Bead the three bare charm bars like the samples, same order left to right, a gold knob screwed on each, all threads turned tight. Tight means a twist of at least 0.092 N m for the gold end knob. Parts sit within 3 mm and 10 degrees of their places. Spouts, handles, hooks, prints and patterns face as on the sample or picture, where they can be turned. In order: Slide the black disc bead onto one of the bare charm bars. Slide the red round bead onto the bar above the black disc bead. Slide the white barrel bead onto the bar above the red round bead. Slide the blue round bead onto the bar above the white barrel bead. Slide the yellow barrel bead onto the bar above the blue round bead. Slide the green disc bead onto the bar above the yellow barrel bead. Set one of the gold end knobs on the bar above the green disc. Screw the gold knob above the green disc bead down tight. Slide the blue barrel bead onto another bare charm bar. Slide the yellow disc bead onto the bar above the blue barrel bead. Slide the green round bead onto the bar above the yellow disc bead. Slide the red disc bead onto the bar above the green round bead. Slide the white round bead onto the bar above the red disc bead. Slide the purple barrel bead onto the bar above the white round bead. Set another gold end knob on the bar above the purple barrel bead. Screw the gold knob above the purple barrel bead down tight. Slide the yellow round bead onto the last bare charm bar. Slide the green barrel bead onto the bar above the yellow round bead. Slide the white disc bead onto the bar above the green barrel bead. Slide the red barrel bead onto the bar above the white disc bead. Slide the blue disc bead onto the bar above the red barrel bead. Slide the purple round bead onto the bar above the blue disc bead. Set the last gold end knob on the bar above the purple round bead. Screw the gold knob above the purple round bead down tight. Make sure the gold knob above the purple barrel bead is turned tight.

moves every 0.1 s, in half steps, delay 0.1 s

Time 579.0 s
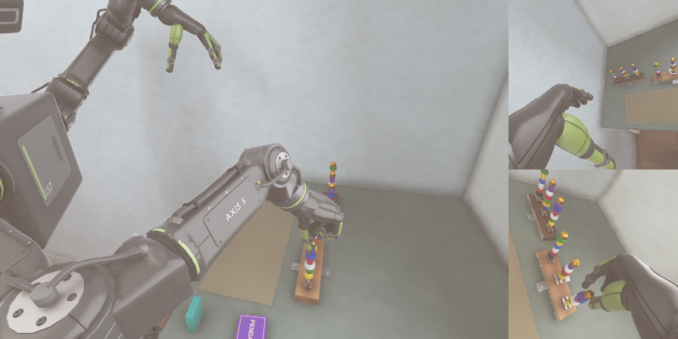C527 R526600363500600500592500540000t503537625i527556626m507545577r490541568l479540561e459558291 L464528441500600500403500477096t515512623i521394624m504394625r487393622l472396602e397507494

R498498501t505503500i497498500
Rt505502500
Rt506502499i497499499
Rt507502499i496499499
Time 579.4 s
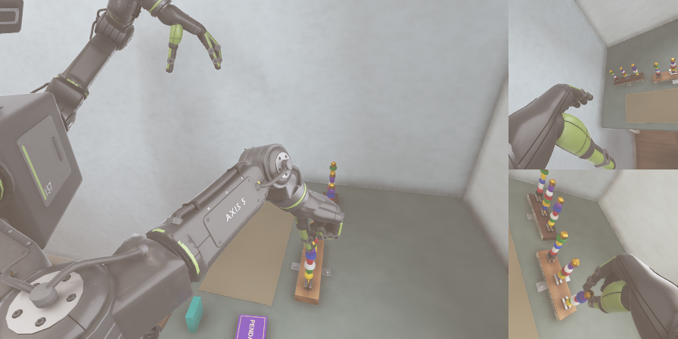C527 R526600363500600500592500540000t505537625i524555626m507545577r490541568l479540561e459558291 L464528441500600500403500477096t515512623i521394624m504394625r487393622l472396602e397507494

Rt508502499i495499499
Rt509503499i495499499
Rt508504499i495498499
Rt508505499
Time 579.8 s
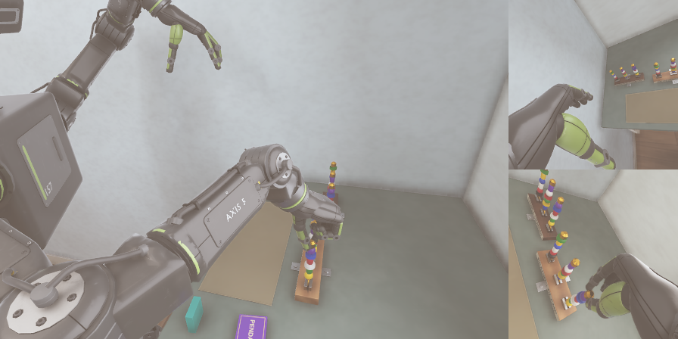C527 R526600363500600500592500540004t511533625i518559626m507545577r490541568l479540561e459558291 L464528441500600500403500477096t515512623i521394624m504394625r487393622l472396602e397507494

Rt505500500i498501500
Rt503498500i499503500
Rt501496500i499505500
Rt498497500i501504500
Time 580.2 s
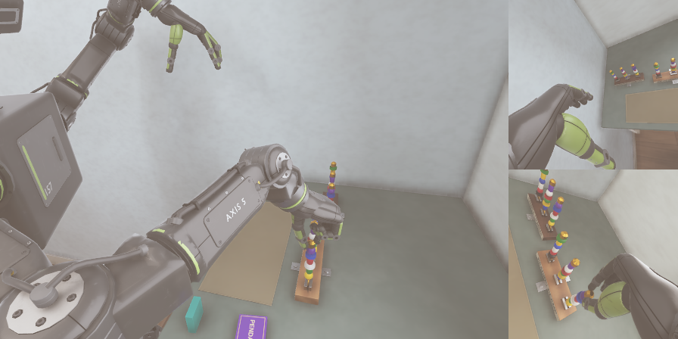C527 R526600363500600500592500540007t516531625i515562626m507545577r490541568l479540561e459558291 L464528441500600500403500477096t515512623i521394624m504394625r487393622l472396602e397507494

Rt493499500i506501500
Rt488503500i511497500
Rt488506500i512494500
Rt493507499i507494499
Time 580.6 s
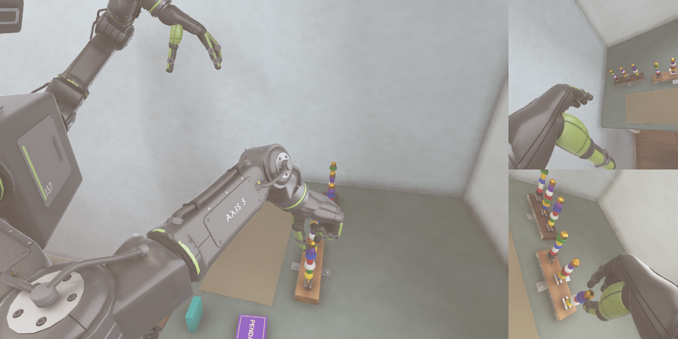C527 R526600363500600500592500540008t506530626i524562626m507545577r490541568l479540561e459558291 L464528441500600500403500477096t515512623i521394624m504394625r487393622l472396602e397507494

Rt499507499i501494499
Rt504507499i497494499
Rt505505500i496494499
Rt505503500i497497500
